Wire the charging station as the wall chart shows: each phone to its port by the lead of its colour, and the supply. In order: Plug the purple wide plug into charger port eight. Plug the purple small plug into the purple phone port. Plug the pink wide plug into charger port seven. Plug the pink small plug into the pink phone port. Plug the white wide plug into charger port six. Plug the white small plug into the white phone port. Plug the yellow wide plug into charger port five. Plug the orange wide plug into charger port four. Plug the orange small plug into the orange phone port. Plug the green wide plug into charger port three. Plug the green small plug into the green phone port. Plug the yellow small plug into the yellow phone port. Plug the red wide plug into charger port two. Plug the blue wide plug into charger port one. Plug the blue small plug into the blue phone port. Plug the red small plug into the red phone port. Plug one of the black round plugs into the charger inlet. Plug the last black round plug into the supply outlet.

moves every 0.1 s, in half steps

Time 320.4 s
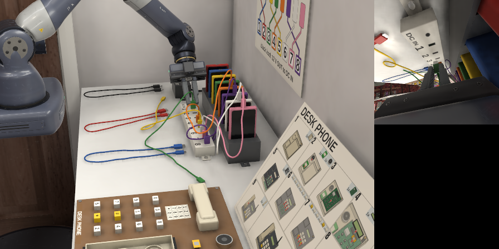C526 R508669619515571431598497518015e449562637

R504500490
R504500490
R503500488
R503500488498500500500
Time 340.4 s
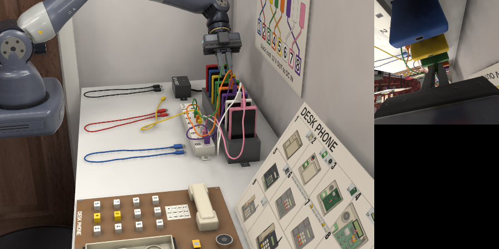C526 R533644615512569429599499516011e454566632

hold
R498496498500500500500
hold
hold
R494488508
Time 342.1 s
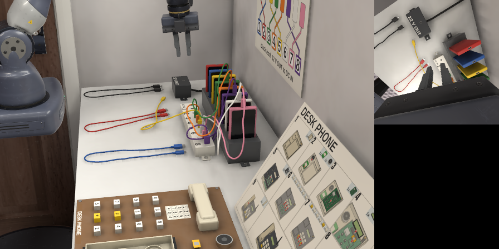C526 R499641649509599505600491495021e427537622

R446544542562512497500
R454542536556512497500
R459540530552510498500
R465540528548510498500
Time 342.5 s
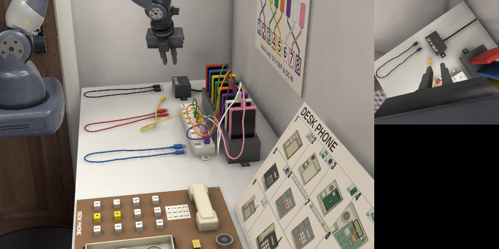C526 R488650658512589545599495484021e426536618

R469540525542510498500
R473544523536508498500
R475552523530506499500
R487554521518504499500
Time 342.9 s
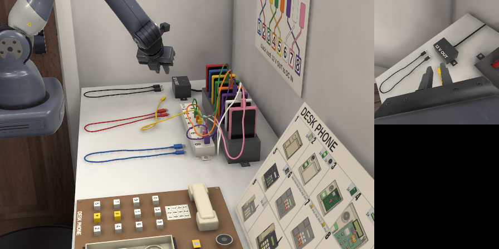C526 R483659663516574565598499478021e435542617

R493552516508502500500
R497540512
R498524506
hold
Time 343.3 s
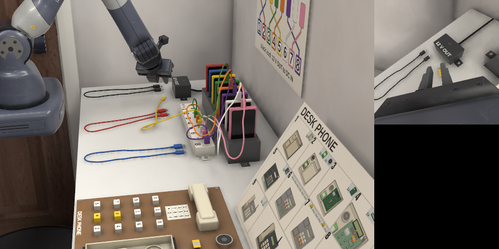C526 R481669667517571569597500477021e443548620

hold
hold
R500508500
R500520498
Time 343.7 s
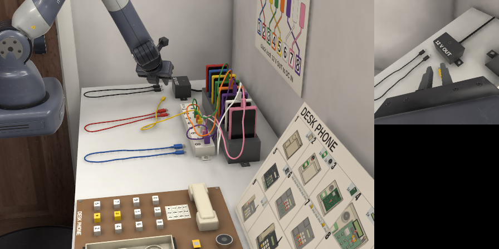C526 R481671667517571569597500477021e443549620

R500532498
R500540498500502498500
R498542498
R498538498500502500500
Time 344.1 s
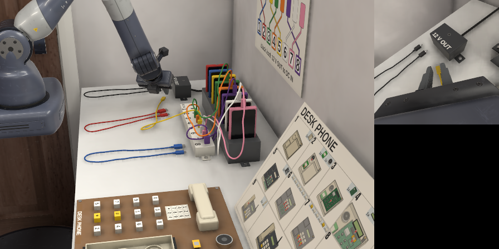C526 R481679667518571569597499476021e449555622

R500530498
R498524498
R498516498
R500508498
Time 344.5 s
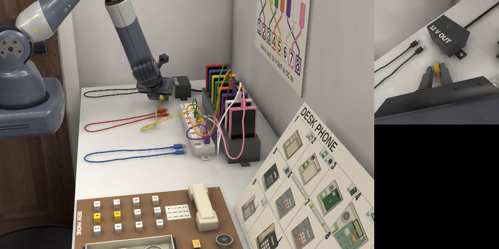C526 R481684667518571569597500475021e453560623

R500504498
hold
R498500498500500500478
hold
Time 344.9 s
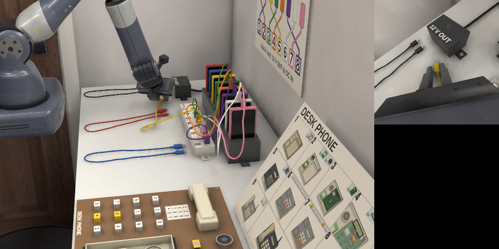C526 R481684667518570569597500476020e453561623

hold
hold
hold
hold
R500488500
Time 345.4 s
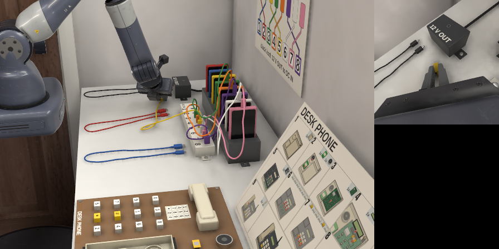C526 R481684667518570569597500475011e453561622

R500470498
R502446494494498500500
R506430490488498501500
R507432486478494503500
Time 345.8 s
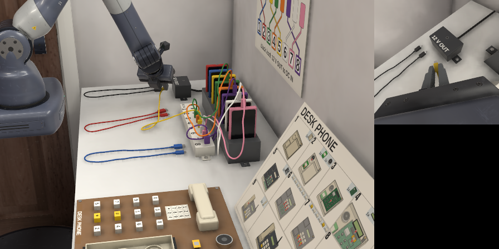C526 R482672665517575564597498477011e445551621

R511448479470492503500
R517460475466494502500
R517466475466494502500
R517470475464492502500
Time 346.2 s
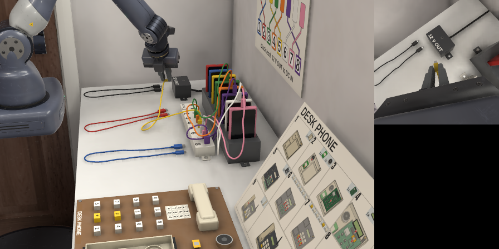C526 R486664660512589544598495483011e435542621

R519468471462492502500
R522468465458492502500
R528466457452490502500
R534462452448490502500
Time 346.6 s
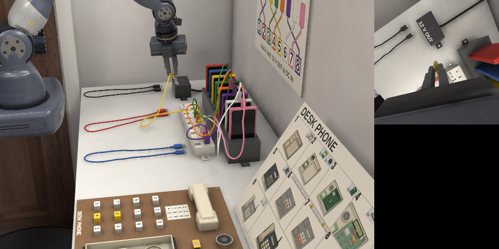C526 R492657652509599514599492493011e430539623

R536458448444490503500
R538456448442490503500
R540454446440488503500
R544456448440488503500
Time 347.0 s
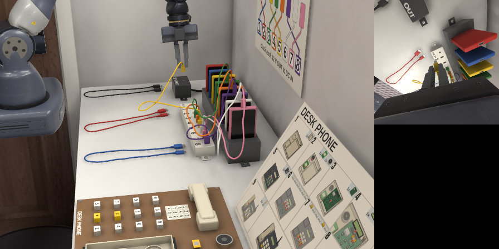C526 R501646641509596473600492504011e432542628

R546458452442488503500
R554462458442488503500
R560468465444490503500
R569480477456492502500
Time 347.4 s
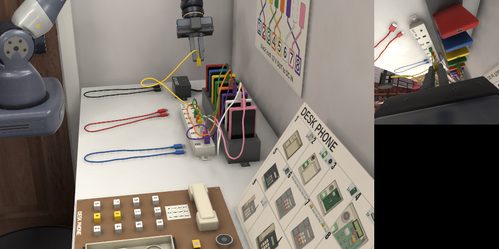C526 R514638634511577438599497514011e440551636

R573492487470492501500
R564502495484496503500
R550506502
R534506502
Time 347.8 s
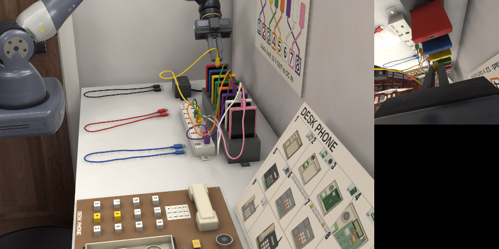C526 R528639634511571430599500516011e449565640

R520504501
R508502500
hold
hold
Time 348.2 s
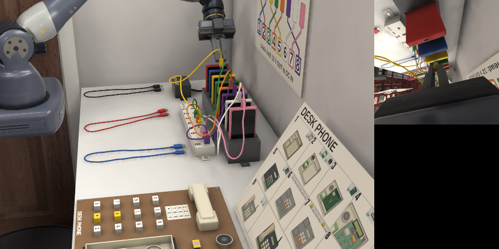C526 R529639634511571430599500516011e451567640

hold
hold
hold
hold
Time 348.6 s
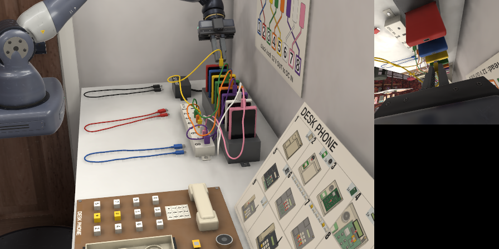C526 R529639634511571430599500516011e451567640

hold
hold
hold
R500498496
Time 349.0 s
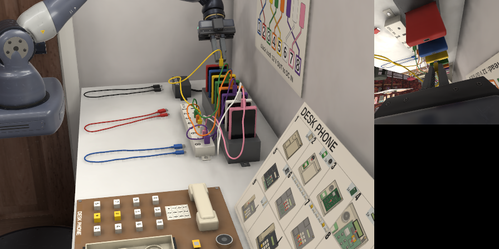C526 R529639634511571430599500516011e451567640

R500498492
R501498488
R501498488
R501500488
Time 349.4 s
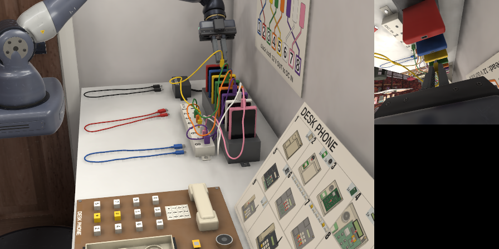C526 R530639632511571430599500516011e452567640

R499500488
R499498486
R501498486500498498500
R501500488
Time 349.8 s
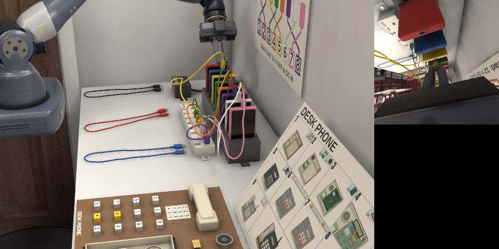C526 R531640629512571430599499517011e452566638

R501500488
R501500488
R499502488
R500506492498500500500
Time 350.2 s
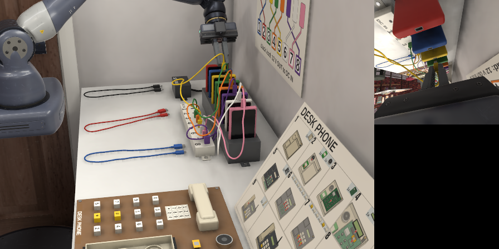C526 R531640627512571430599499517011e452566637

R500508496
R500510498
R498508498
R498510498
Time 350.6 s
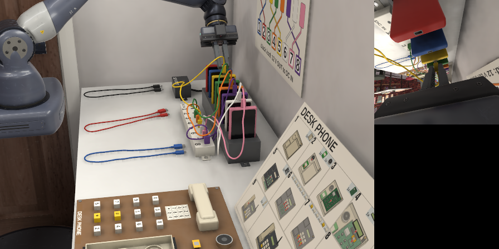C526 R531642627512570430599500517011e453567637

R498510498
R498512498
R498516498
R498518498
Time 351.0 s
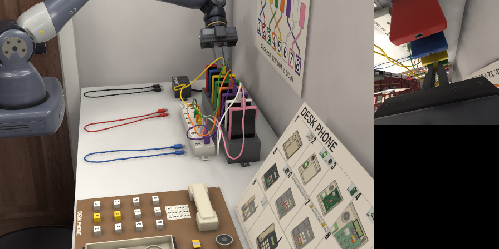C526 R531643627513569429599499517011e453568638

R498522498
R498518496
hold
hold
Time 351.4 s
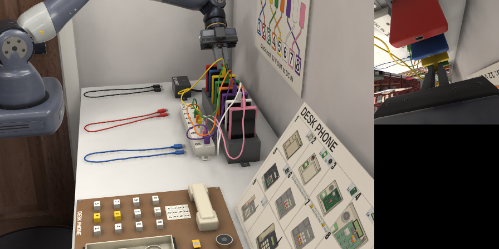C526 R531644627513569429599499517011e453569638

R500508498502500500500
R500500498500500498510
R500498498
hold
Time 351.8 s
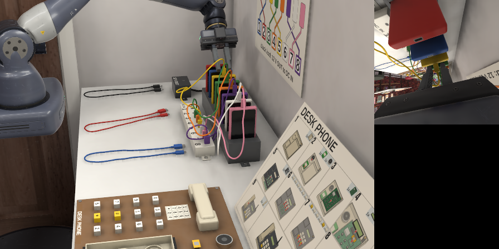C526 R531644627514568428599498517021e453569638

hold
R498496498
hold
hold
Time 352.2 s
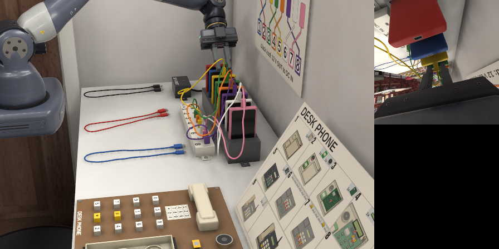C526 R531644627514569429599498517021e453568638

hold
R496490508500500500505
R493476520
R480458539502496498500
R462448548506492496500
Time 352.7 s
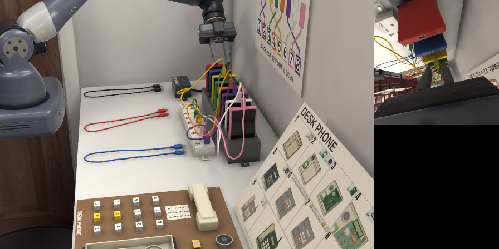C526 R530639632515569429598498518026e450566640

R444454541519488485500
R433472523533488472500
R430488509543492468500
R438500505549498470500
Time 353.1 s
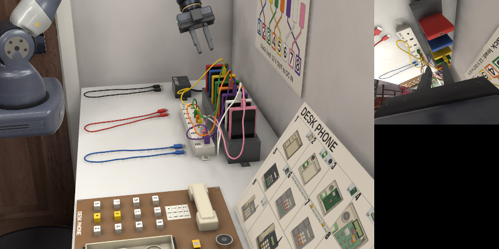C526 R517633638533578447594476523026e433545635

R444508503553504472500
R446510500553508474500
R446514500555512477500
R446516502555514479500
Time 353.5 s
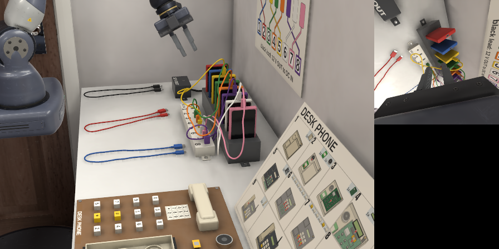C526 R505635639548585478587452504026e417532624

R450518502553518484500
R454520502551518488500
R460520502548518490500
R464520502544518494500
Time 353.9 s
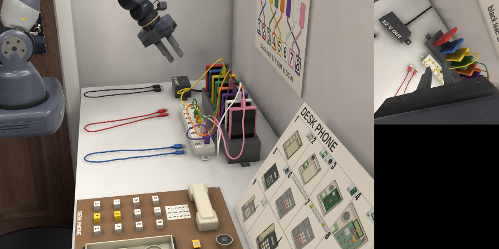C526 R495639640555584501581447476026e409528617

R470520501538516496500
R476520499534514496500
R480518499528514497500
R484516501522510501500
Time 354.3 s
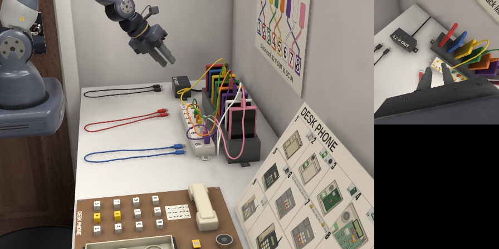C526 R489644640559579518574455450026e409528615

R484518505522510501500
R482522501528514503500
R480526499534516504500
R480534501538520504500
